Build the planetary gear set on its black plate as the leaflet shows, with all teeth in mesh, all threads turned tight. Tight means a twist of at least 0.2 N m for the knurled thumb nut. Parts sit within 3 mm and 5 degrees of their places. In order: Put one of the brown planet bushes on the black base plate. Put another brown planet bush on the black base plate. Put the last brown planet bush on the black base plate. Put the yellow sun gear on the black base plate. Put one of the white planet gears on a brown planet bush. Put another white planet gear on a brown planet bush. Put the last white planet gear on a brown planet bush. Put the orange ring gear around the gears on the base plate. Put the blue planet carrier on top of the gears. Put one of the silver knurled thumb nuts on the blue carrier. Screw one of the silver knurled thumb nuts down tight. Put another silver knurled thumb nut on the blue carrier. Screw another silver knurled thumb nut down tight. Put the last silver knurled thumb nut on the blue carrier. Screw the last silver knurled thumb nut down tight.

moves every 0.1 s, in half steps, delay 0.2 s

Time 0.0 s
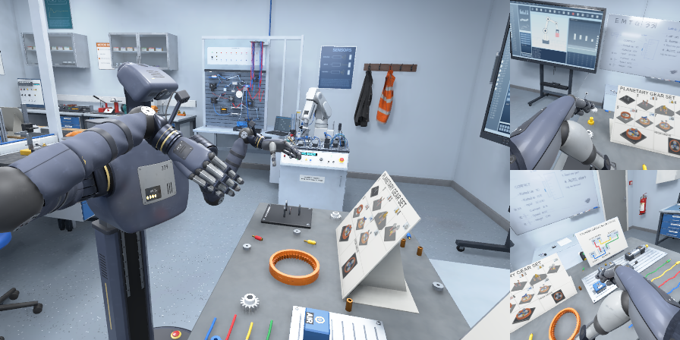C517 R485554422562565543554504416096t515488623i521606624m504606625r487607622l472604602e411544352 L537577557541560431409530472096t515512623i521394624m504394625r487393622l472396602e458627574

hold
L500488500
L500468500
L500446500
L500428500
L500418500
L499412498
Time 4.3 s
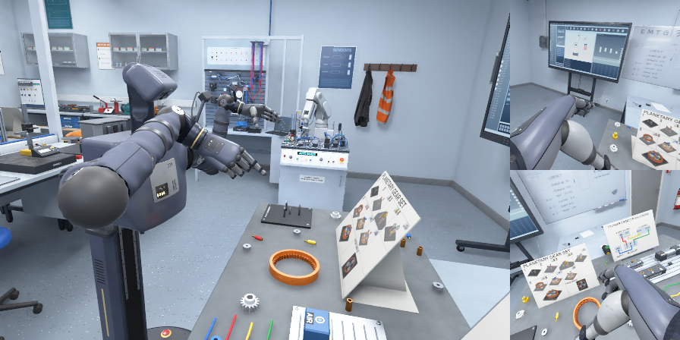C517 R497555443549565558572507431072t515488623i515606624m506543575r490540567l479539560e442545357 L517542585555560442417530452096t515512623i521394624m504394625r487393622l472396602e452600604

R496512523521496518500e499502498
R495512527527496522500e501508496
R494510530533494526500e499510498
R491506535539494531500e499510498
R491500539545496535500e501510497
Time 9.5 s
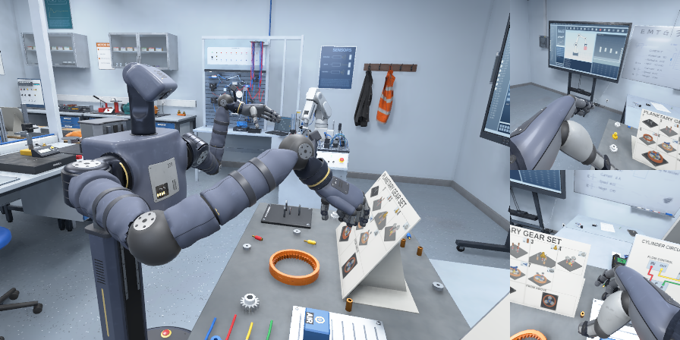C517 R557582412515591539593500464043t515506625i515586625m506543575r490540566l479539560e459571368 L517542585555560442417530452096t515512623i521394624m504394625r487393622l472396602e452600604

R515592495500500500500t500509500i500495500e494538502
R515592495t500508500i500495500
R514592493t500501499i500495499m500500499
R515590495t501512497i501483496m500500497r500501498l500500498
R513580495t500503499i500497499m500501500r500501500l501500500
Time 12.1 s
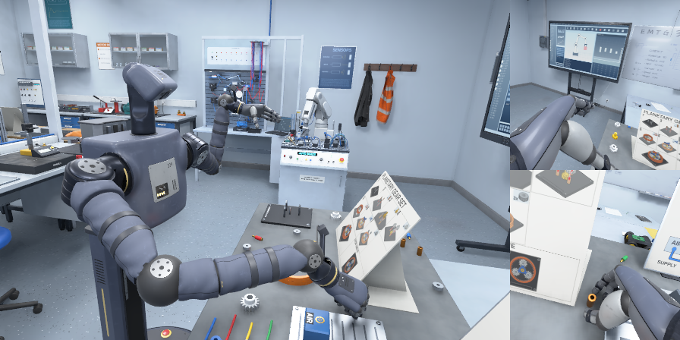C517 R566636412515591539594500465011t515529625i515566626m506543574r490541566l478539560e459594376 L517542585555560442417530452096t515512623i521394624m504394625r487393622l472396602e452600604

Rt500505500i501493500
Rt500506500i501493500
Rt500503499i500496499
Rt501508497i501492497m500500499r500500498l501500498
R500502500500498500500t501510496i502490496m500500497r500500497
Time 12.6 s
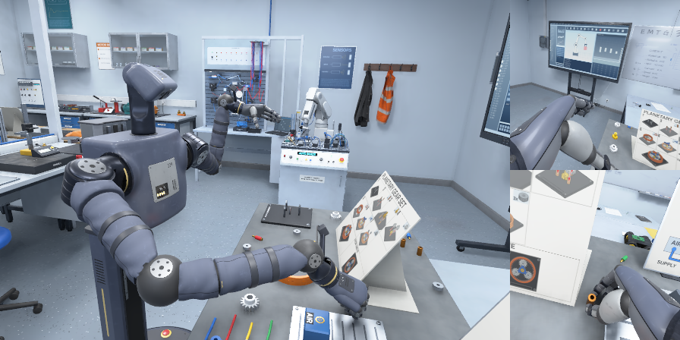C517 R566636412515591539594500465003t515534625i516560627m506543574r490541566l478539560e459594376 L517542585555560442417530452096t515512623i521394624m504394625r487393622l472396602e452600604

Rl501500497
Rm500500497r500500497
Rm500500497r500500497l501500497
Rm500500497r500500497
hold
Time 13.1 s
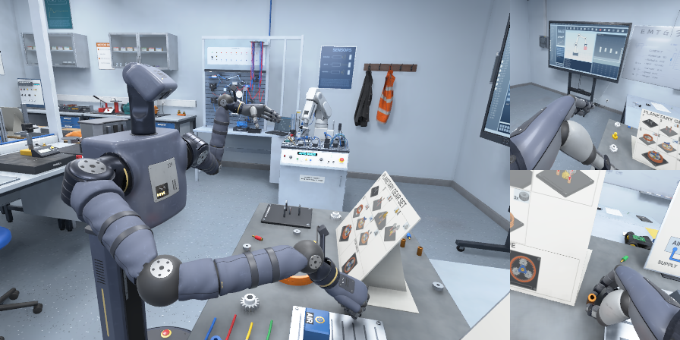C517 R566636412514591539594500465002t515534624i516559626m506544570r490540562l479539556e459594376 L517542585555560442417530452096t515512623i521394624m504394625r487393622l472396602e452600604

Rm500500497r500500497l500500498
R500486500
R499464498m500500497r500501497l500501498
R497440497
R492420496m500501497l500501499
R489406493i501491497r499501499
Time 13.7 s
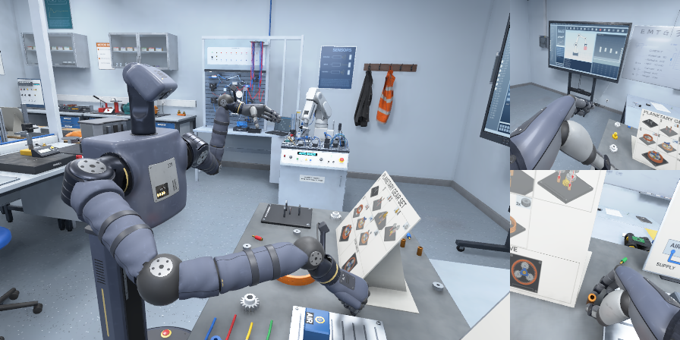C517 R566631412514591539594500465002t515534624i516559626m506544565r491541558l479540552e459592375 L517542585555560442417530452096t515512623i521394624m504394625r487393622l472396602e452600604

R487400492e499452479
R489396493500500500500r499501499l500501499e503450484
R497394499e511448496
R504400505e517446505
R509406507
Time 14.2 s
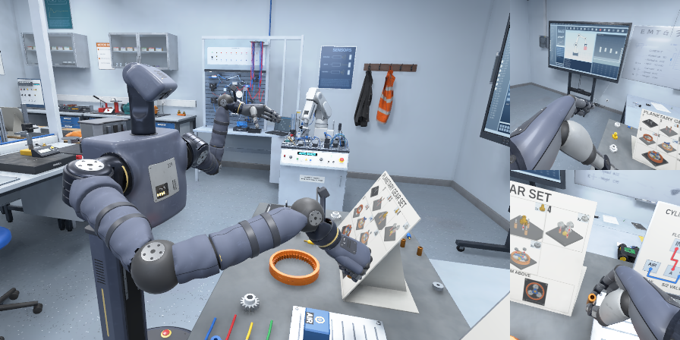C517 R563604410515591539594500465003t515534624i516559626m506545563r490542556l478541551e460579371 L517542585555560442417530452096t515512623i521394624m504394625r487393622l472396602e452600604

R510420505
R510436505
R505458502
R503482501
Rt502509497r500501500
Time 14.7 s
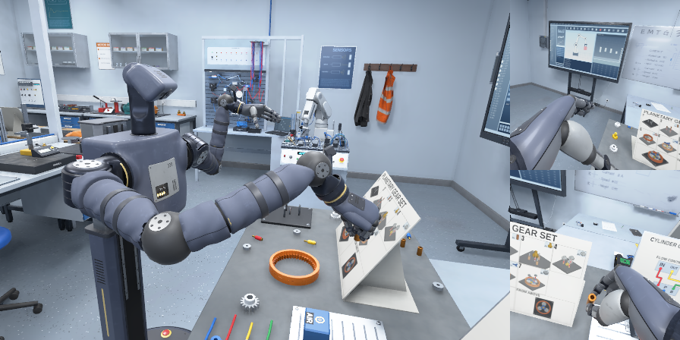C517 R565582412515591539594500465003t515534624i516559626m506545563r490542556l478541551e465568374 L517542585555560442417530452096t515512623i521394624m504394625r487393622l472396602e452600604

R500500500
hold
B500500498
B500500491
B500500481
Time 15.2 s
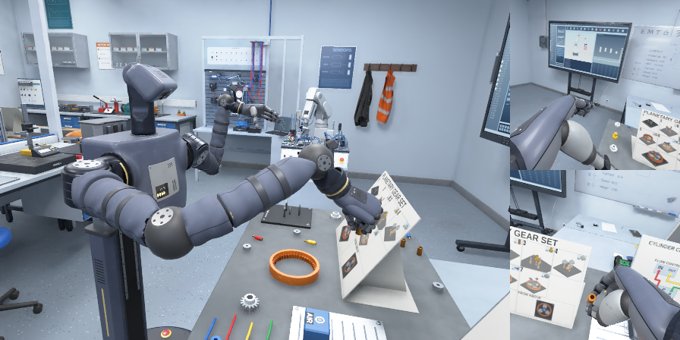C517 R565581412515591539594500465003t516534624i516559626m506545563r490543556l478541551e465568374 L517542585555560442417530452096t515512623i521394624m504394625r487393622l472396602e452600604

B500500470
R498500494 L501498496 B500500461
B500500453
L501500497 B500500446
R499498498500502500500 B500500439
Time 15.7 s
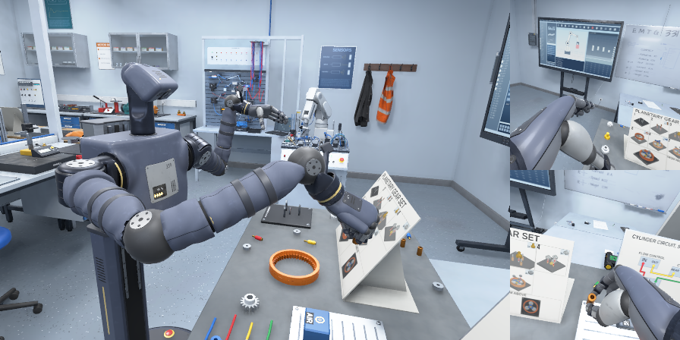C517 R557581395519591538590500456003t516534624i516559626m506545563r490543556l478541551e451568368 L527542573549560436413530461096t515512623i521394624m504394625r487393622l472396602e466600597

L499500498 B500500432
R497500499 B500500428
B500500425
B500500422
B500500421
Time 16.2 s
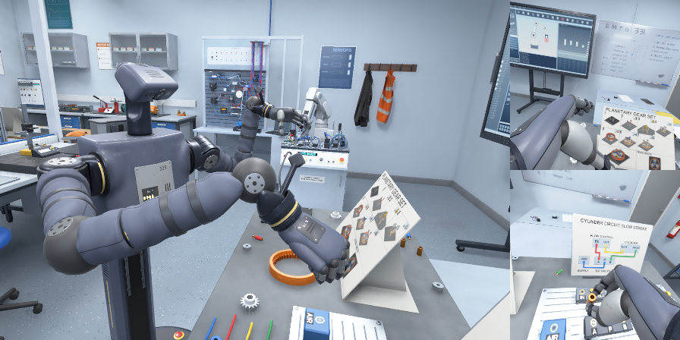C517 R529581360528591532575500434003t516534624i516559626m506545563r490543556l478541551e418568360 L546543539531560426406530484096t515512623i521394624m504394625r487393622l472396602e494600578

B500500422
B500500424
B500500427
B500500431
B500500436
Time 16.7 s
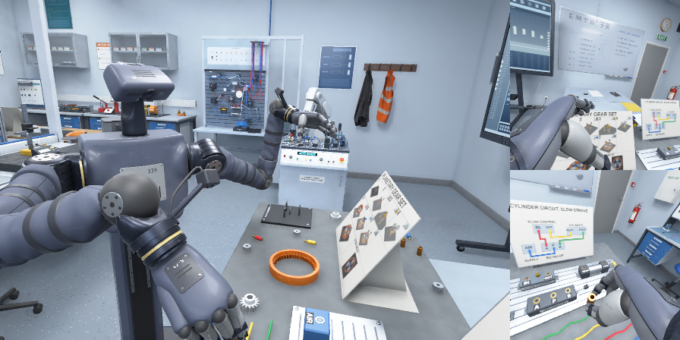C517 R487581329536591522552500415003t516534624i516559626m506545563r490543556l478541551e381568362 L555543495508560420405530513096t515512623i521394624m504394625r487393622l472396602e517600548

B500500443
B500500451
R503498501 B500500459
B500500467
L501500504 B500500477
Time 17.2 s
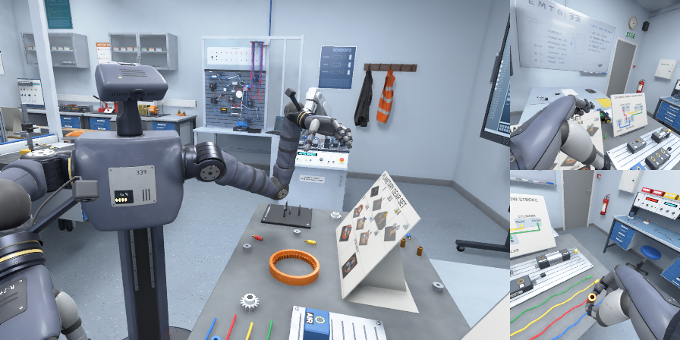C517 R450581314540591513532500405003t516534624i516559626m506545563r490543556l478541551e356568369 L554542462490560421411530534096t515512623i521394624m504394625r487393622l472396602e528600523

R503500501 B500500487
L501500504
B498500498
B494500496
B490500493
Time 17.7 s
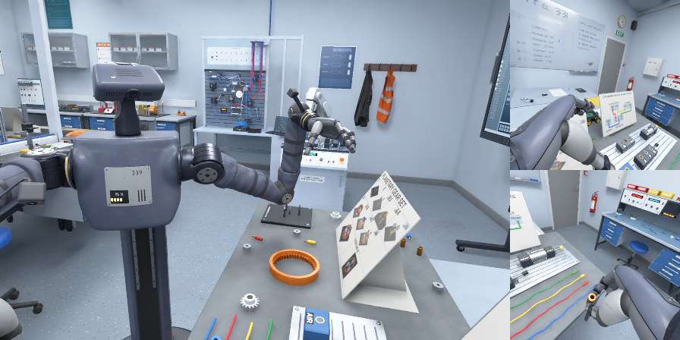C517 R440581312541591511526500403003t516534624i516559626m506545563r490543556l478541551e351568372 L552542453485560421413530539096t515512623i521394624m504394625r487393622l472396602e529600517

B487500490
L497498503 B484500487
B481500483
B477500481
B474501478
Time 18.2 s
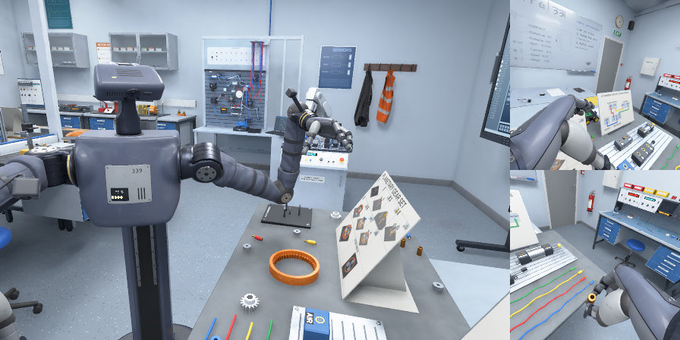C517 R432581318541591509523500403003t516534624i516559626m506545563r490543556l478541551e345568382 L550542454482560422414530542096t515512623i521394624m504394625r487393622l472396602e529600520

L499498503 B471501475
B468501474
B464501473
B461501469
R499498503 L499500503 B459501466
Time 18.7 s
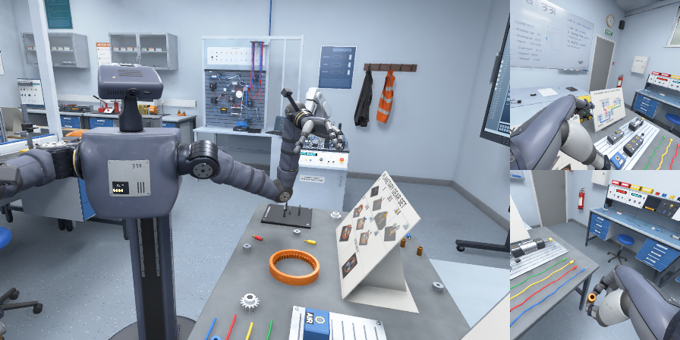C517 R413582331542591506513500401003t516534624i516559626m506545563r490543556l478541551e332568405 L543542456475560424419530550096t515512623i521394624m504394625r487393622l472396602e529600524

B456501464
B453502461
R499498503 B451502459
B448502458
B445502457
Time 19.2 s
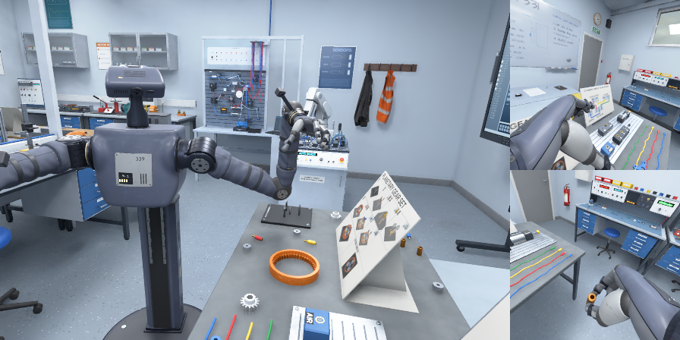C517 R387582356542591500499500400003t516534624i516559626m506545563r490543556l478541551e316568442 L533543461465560428427530561096t515512623i521394624m504394625r487393622l472396602e529600530

B443503453
B442503452
B440503451
B437503450
B435503448
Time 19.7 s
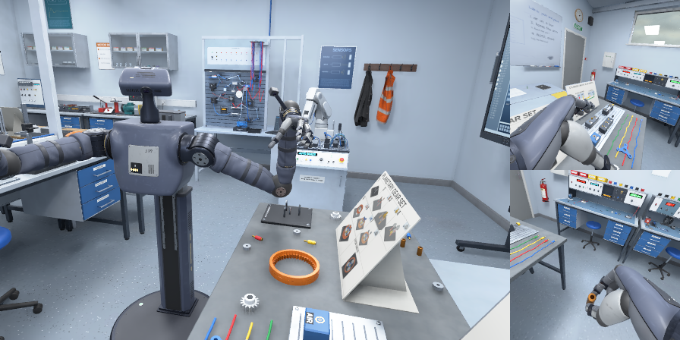C517 R360581392541591492481500402003t516534624i516559626m506545563r490543556l478541551e305568490 L522542470453560435439530573096t515512623i521394624m504394625r487393622l472396602e530600539

B434503447
B432504445
L499500498 B431504443
B430504443
B429504443
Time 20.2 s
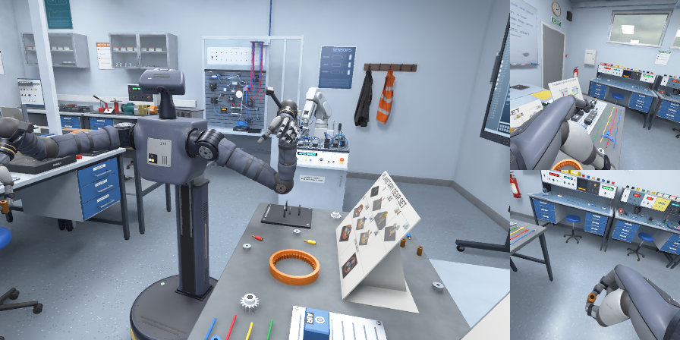C517 R337581441539591484461500408003t516534624i516559626m506545563r490543556l478541551e304568548 L512542482440560447455530584096t515512623i521394624m504394625r487393622l472396602e534600548

B427504442
B427504441
Rt501508498 B426505440
R500500500 B426505440
B426505441
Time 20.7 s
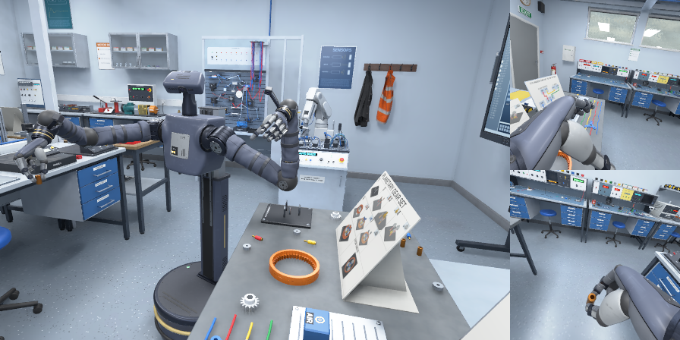C517 R324581498534591475441500419003t516534624i516559626m506545563r490543556l478541551e316568611 L503542498429560462476530592096t515512623i521394624m504394625r487393622l472396602e540600557

B426505441
B425505441
B425505441
B426505441
B427504442
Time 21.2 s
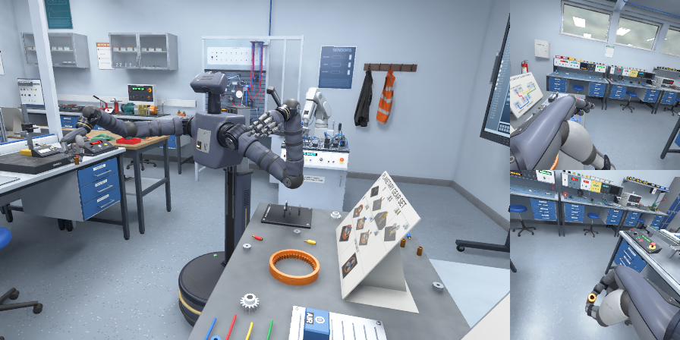C517 R324581558527591468424500435003t515534624i516559625m506545563r490543556l478541551e344568670 L499542516422560480499530595096t515512623i521394624m504394625r487393622l472396602e548600564

B427504443
B428504442
B429504443
B430504445
B431504445
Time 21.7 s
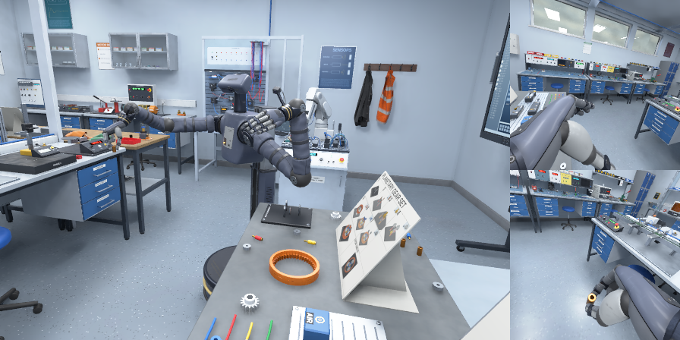C517 R338581616519591462411500455003t515534624i516559625m506545563r490543556l478541551e383568719 L498542534420560499521530593096t515512623i521394624m504394625r487393622l472396602e558600570

B433504447
B434504449
B436503450
B438503452
B439503453
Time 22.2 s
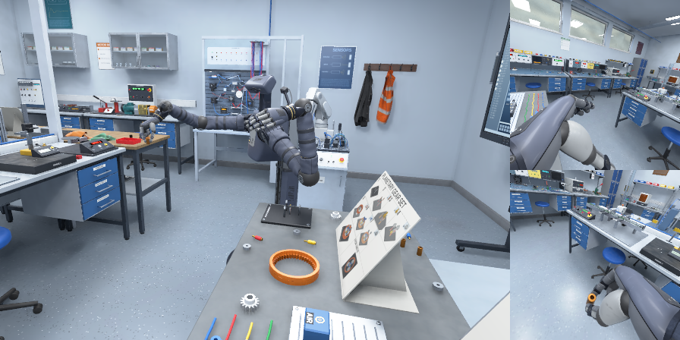C517 R363581665510591459403500476003t515534624i516559625m506545563r490543556l478541551e429568756 L502542550422560516541530586096t515512623i521394624m504394625r487393622l472396602e568600572

R499500498 B441503454
L502500499 B444503457
B446502459
B448502461
B451502462
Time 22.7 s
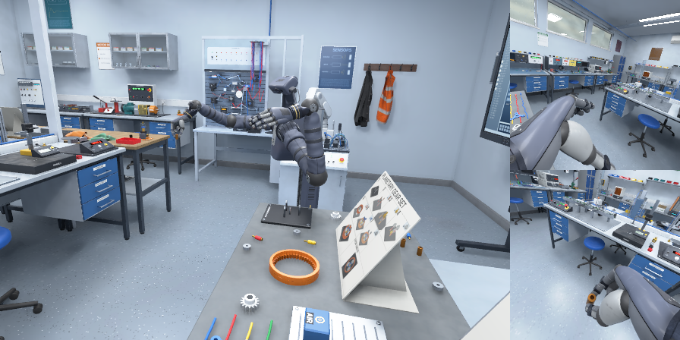C517 R393581703502591458400500494003t515534624i516559625m506545563r490543556l478541551e474568779 L508542564426560531556530577096t515512623i521394624m504394625r487393622l472396602e576600573

B454502464
B456501468
B459501470
B462501471
R499500498 B465501473
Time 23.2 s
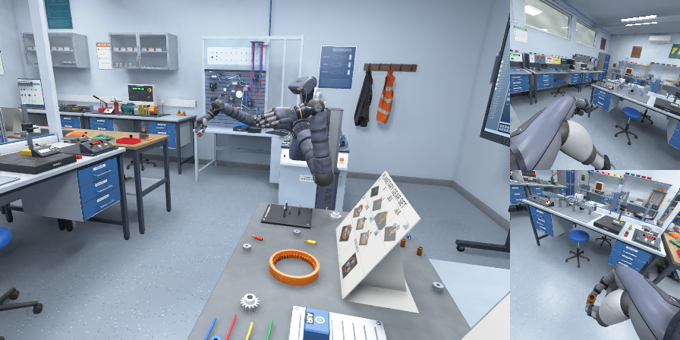C517 R422581727496591458400500509003t515534624i516559625m506545563r490543556l478541551e512568791 L515542573431560541567530568096t515512623i521394624m504394625r487393622l472396602e583600572

B468501476
B471501478
L499500498 B474500481
R497500499500498500500 L501500497 B477500485
B481500486
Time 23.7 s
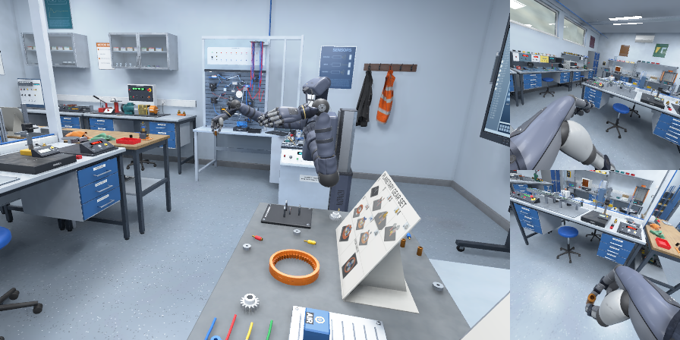C517 R444581743492591459402500520003t515534624i516559625m506545563r490543556l478541551e539568796 L520542579436560548574530560096t515512623i521394624m504394625r487393622l472396602e588600571

B484500487
B487500489
B491500491
R500500500 B494500494
hold
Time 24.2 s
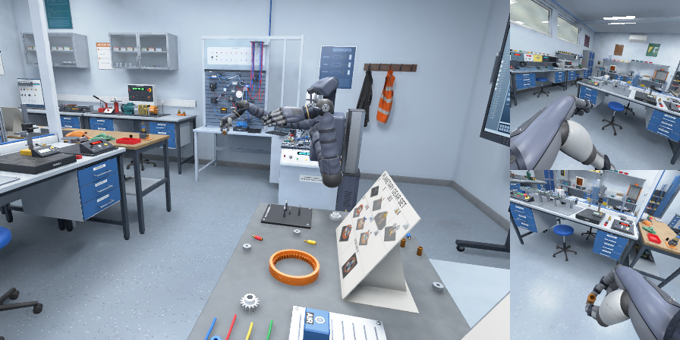C517 R455581748490591459403500523003t515534624i516559625m506545563r490543556l478541551e551568796 L524542581438560551576530557096t515512623i521394624m504394625r487393622l472396602e591600570

B500500500
B500500506
B500500515
L502500499 B500500523
R501498496 L503500497 B500500530
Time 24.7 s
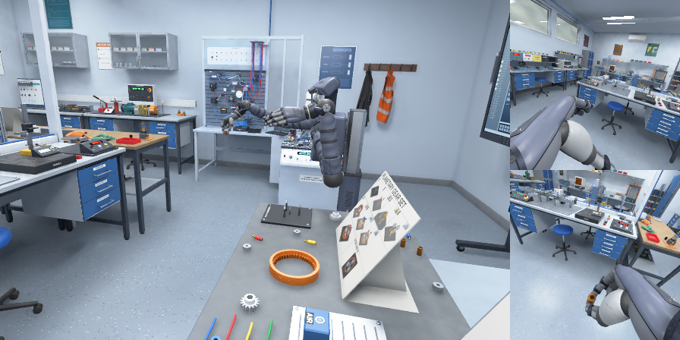C517 R455582746490591459403500523003t515534624i516559625m506545563r490543556l478541551e550568795 L525542580438560551576530558096t515512623i521394624m504394625r487393622l472396602e594600569

B500500537
B500500544
L502500499 B500500549
R501498497 B500500554
B500500560
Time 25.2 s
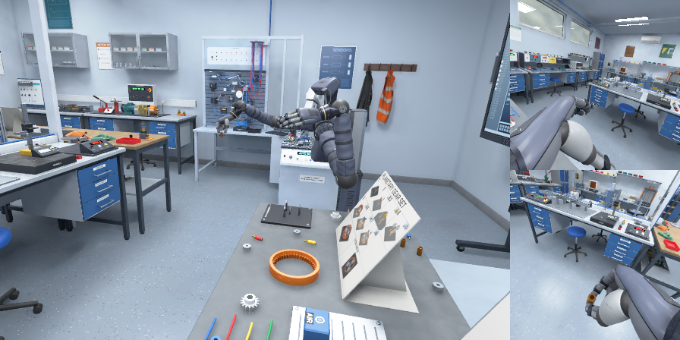C517 R450581722496591458400500509003t515534624i516559625m506545563r490543556l478541551e535568782 L542542568432560542567530568096t515512623i521394624m504394625r487393622l472396602e613600566

B500500565
L502500499 B500500569
B500500573
B500500576
R502500499 B499500578
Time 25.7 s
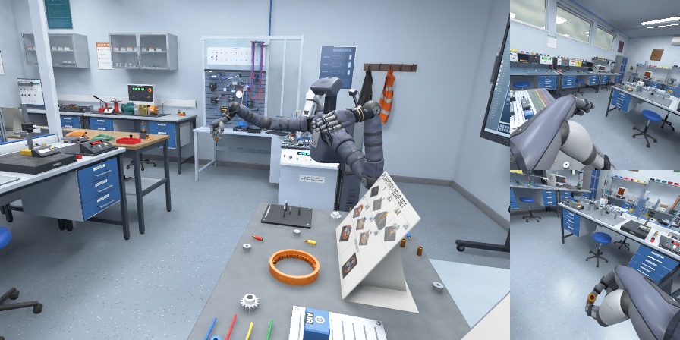C517 R448581678507591458401500484003t515534624i516559625m506545563r490543556l478541551e515568757 L576542551423560524549530582096t515512623i521394624m504394625r487393622l472396602e645600568

B499500580
B500500582
B500500583
L500500500 B500500582
B500500581
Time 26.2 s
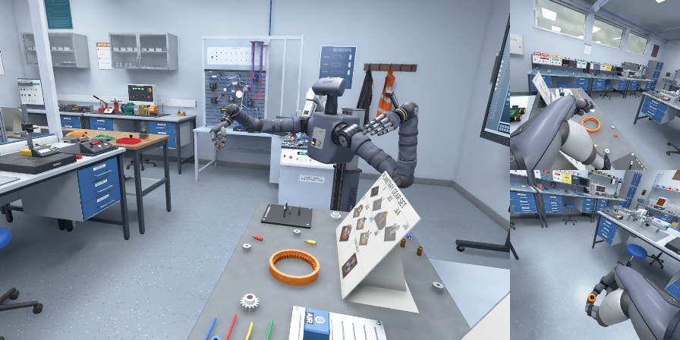C517 R461581625519591462411500455003t515534624i516559625m506545563r490543556l478541551e501568721 L622542544420560499521530593096t515512623i521394624m504394625r487393622l472396602e683600581

B499500580
Rt502509498 B499500579
B500500577
B500500573
B500500569
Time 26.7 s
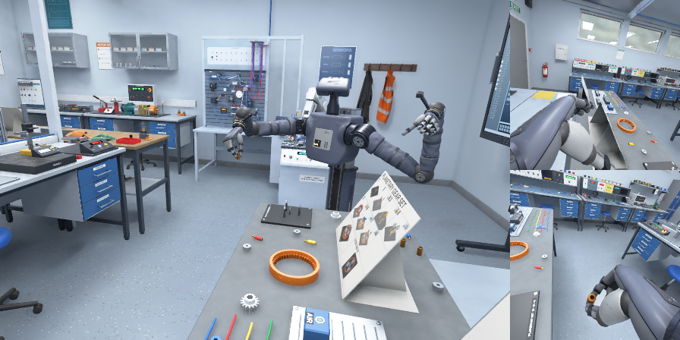C517 R490581579529591470429500430003t516534624i516559625m506545563r490543556l478541551e499568682 L668542551424560475492530595096t515512623i521394624m504394625r487393622l472396602e715600604

B500500564
R499498503 B500500560
B500500554
L498498501 B500500549
B499500543
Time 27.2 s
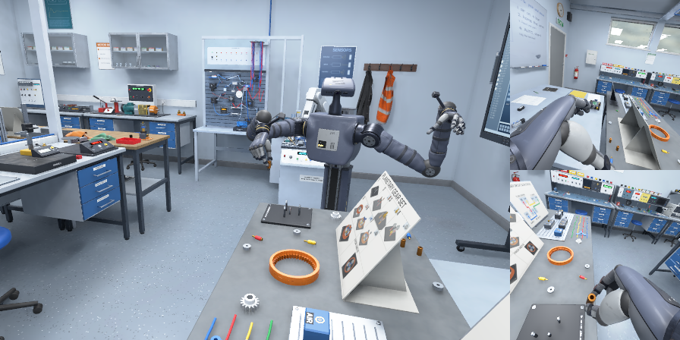C517 R523581549536591478449500414003t516534625i516559625m506545563r490543556l478541551e505568653 L702543566433560456468530590096t515512623i521394624m504394625r487393622l472396602e733600629

L497500499 B499500536
R499498503 L498500501 B500500529
R496500501 B500500523
B500500516
R496500501 L497500499 B500500509
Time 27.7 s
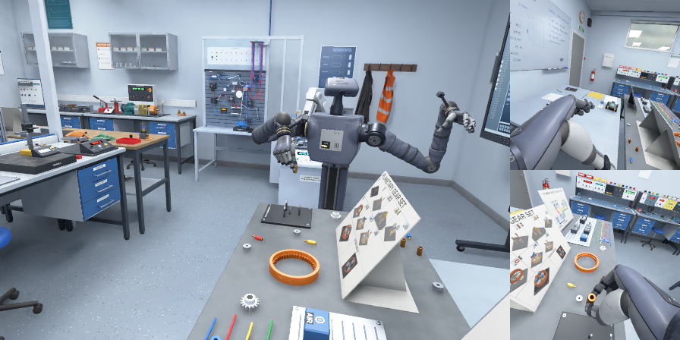C517 R545581537539591484462500408003t516534625i516559625m506545563r490543556l478541551e512568638 L720542579440560447456530584096t515512623i521394624m504394625r487393622l472396602e741600644

hold
hold
hold
R492520507
R483542517502498499500
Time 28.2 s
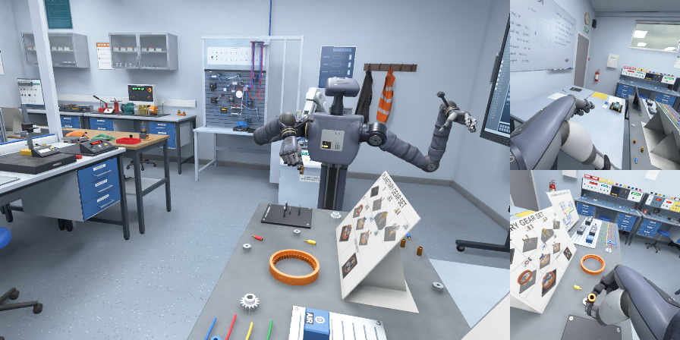C517 R548581535539591485464500407003t516534625i516559625m506545563r490543556l478541551e512568636 L722542581441560446454530583096t515512623i521394624m504394625r487393622l472396602e742600646

R471562525
R464576530501496497500
R461586533503496497500
R461588533504496499500
R471580525e479536535
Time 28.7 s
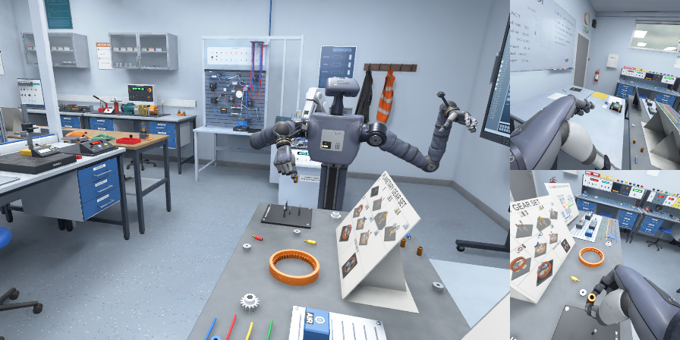C517 R541597541540591487466501406003t516534625i516559625m506545563r490543556l478541551e505579645 L722543581441560446454530583096t515512623i521394624m504394625r487393622l472396602e742600646

R484570514502498499500t500509497e488528526
R492554507
R497540503
R501520502 L501500502
R501506502 L501500502
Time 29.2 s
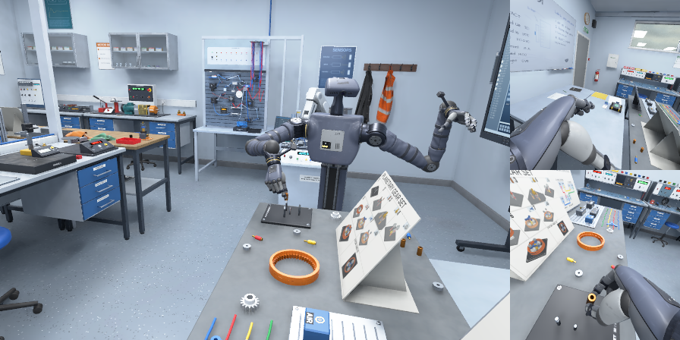C517 R535616546541590489468503405003t516534624i516559626m506545563r490543556l478541551e502587651 L722543581441560446454530583096t515512623i521394624m504394625r487393622l472396602e742600646

hold
hold
hold
R498504501498500501500
R498508501496500501500
R498510501494500502500
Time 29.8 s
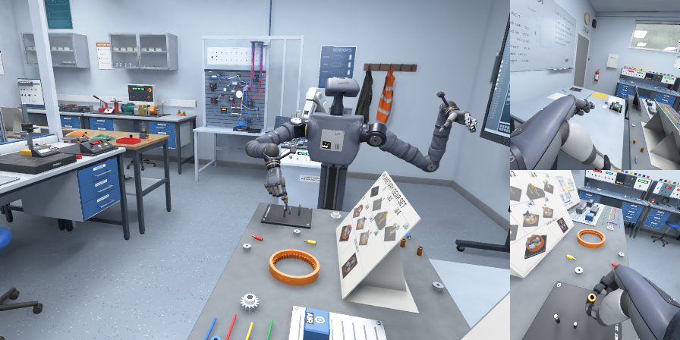C517 R536618546541591489468503405003t515534624i516559626m506545563r490543556l478541551e502588652 L722543581441560446454530583096t515512623i521394624m504394625r487393622l472396602e742600646

R498510501494500502500
R499510503
R499510503
R500510500
R500510500
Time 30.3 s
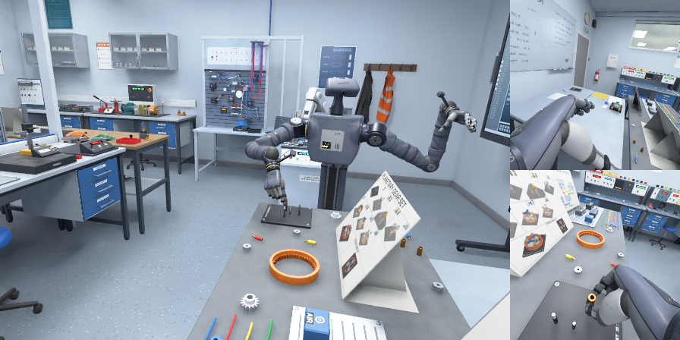C517 R535621546540591486468499405003t515534624i516559625m506545563r490543556l478541551e501590653 L722543581441560446454530583096t515512623i521394624m504394625r487393622l472396602e742600646

R500508500
R500506500
hold
hold
hold
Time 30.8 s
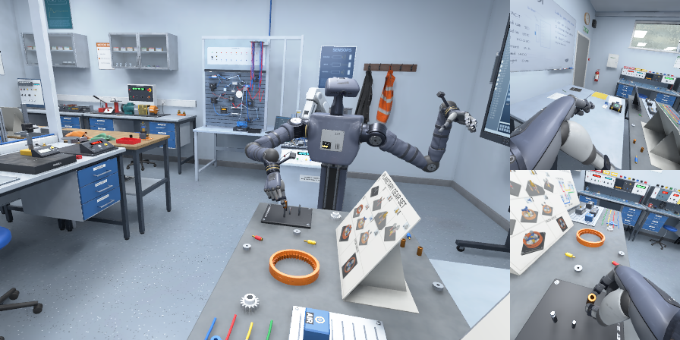C517 R535623546540591486468499405003t515534624i516559625m506545563r490543556l478541551e502591653 L722543581441560446454530583096t515512623i521394624m504394625r487393622l472396602e742600646

R500508500
R500516500
R498522501
R498524501
R500524500
R501526502
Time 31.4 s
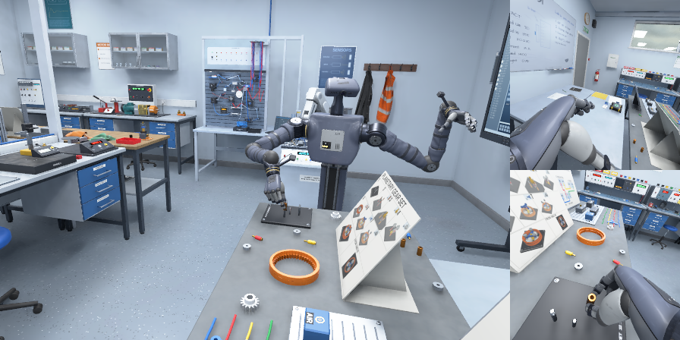C517 R535626546540591486468499405003t515534624i516559625m506545563r490543556l478541551e502593654 L722543581441560446454530583096t515512623i521394624m504394625r487393622l472396602e742600646

R501522502
R500518500
R500514500
R500510500
hold
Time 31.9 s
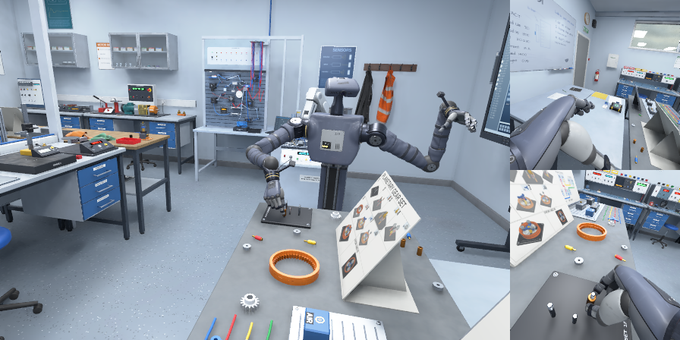C517 R535633546540591486468499405003t515534624i516559626m506545563r490543556l478541551e503595654 L722543581441560446454530583096t515512623i521394624m504394625r487393622l472396602e742600646

hold
hold
Rt500504499i500495498
Rt500499500i500499500
Rt500499500i500502500
Rt500498500i500503500
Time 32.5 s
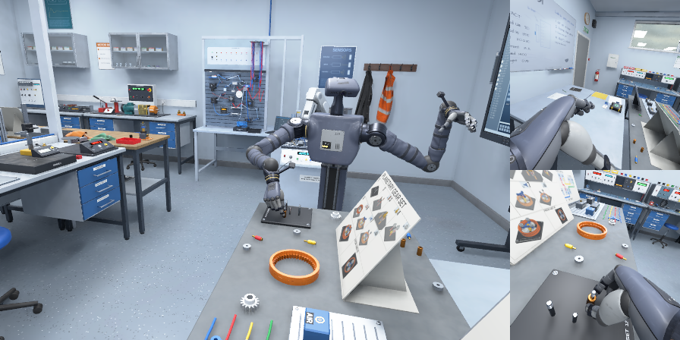C517 R535633546540591486468499405004t515533624i516560625m506545563r490543556l478541551e503596654 L722543581441560446454530583096t515512623i521394624m504394625r487393622l472396602e742600646

Rt500497500i500504500
Rt500495500i499505500m500500502r500499502l500499501
Rt500497500m500499505r500499504l501497503
Rt500498500m500499504l500498505
Rm500499507r500499506
